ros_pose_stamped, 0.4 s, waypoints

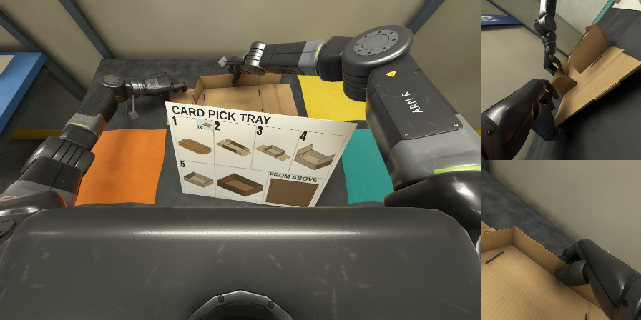R 646 31 37, 6 21 -98, 96 26 12, 0, tips 16 41 124, 22 54 125, 3 51 125, -12 49 121, -27 50 109. L 586 248 18, 41 -41 -82, -14 86 -50, 29, tips 16 -16 107, 16 -78 108, 6 -44 75, -10 -40 66, -22 -39 60. Base. Head 0 66. Camera 61 2 573, 39 0 -92, 0 -100 0
right_pose: {position: {x: 0.6462, y: 0.0306, z: 0.0368}, orientation: {x: -0.599, y: -0.793, z: -0.103, w: 0.040}}
right_gripper: {position: 0.0000}
right_thumb: {thumb_x: 0.0161, thumb_y: 0.0410, thumb_z: 0.1238}
right_index: {index_x: 0.0222, index_y: 0.0539, index_z: 0.1251}
right_middle: {middle_x: 0.0031, middle_y: 0.0511, middle_z: 0.1247}
right_ring: {ring_x: -0.0123, ring_y: 0.0485, ring_z: 0.1207}
right_little: {little_x: -0.0272, little_y: 0.0498, little_z: 0.1085}
left_pose: {position: {x: 0.5857, y: 0.2479, z: 0.0183}, orientation: {x: -0.122, y: 0.945, z: -0.240, w: 0.184}}
left_gripper: {position: 0.0292}
left_thumb: {thumb_x: 0.0160, thumb_y: -0.0164, thumb_z: 0.1068}
left_index: {index_x: 0.0160, index_y: -0.0775, index_z: 0.1076}
left_middle: {middle_x: 0.0062, middle_y: -0.0435, middle_z: 0.0747}
left_ring: {ring_x: -0.0100, ring_y: -0.0398, ring_z: 0.0657}
left_little: {little_x: -0.0216, little_y: -0.0393, little_z: 0.0596}
base: {forward: 0.0000, left: 0.0000, turn_left: 0.000}
head: {pan: 0.001, tilt: 1.152}

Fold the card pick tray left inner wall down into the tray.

right_pose: {position: {x: 0.6463, y: 0.0295, z: 0.0315}, orientation: {x: -0.599, y: -0.793, z: -0.103, w: 0.040}}
right_thumb: {thumb_x: 0.0141, thumb_y: 0.0710, thumb_z: 0.1088}
right_index: {index_x: 0.0200, index_y: 0.0342, index_z: 0.1159}
right_middle: {middle_x: 0.0045, middle_y: 0.0425, middle_z: 0.1200}
right_ring: {ring_x: -0.0116, ring_y: 0.0448, ring_z: 0.1189}
right_little: {little_x: -0.0272, little_y: 0.0496, little_z: 0.1084}
left_pose: {position: {x: 0.5848, y: 0.2469, z: 0.0210}, orientation: {x: -0.122, y: 0.944, z: -0.246, w: 0.185}}
left_thumb: {thumb_x: 0.0168, thumb_y: -0.0166, thumb_z: 0.1060}
left_index: {index_x: 0.0158, index_y: -0.0779, index_z: 0.1072}
left_middle: {middle_x: 0.0063, middle_y: -0.0435, middle_z: 0.0742}
left_ring: {ring_x: -0.0101, ring_y: -0.0399, ring_z: 0.0656}
left_little: {little_x: -0.0213, little_y: -0.0394, little_z: 0.0595}
base: {forward: 0.0001, left: 0.0000, turn_left: 0.000}
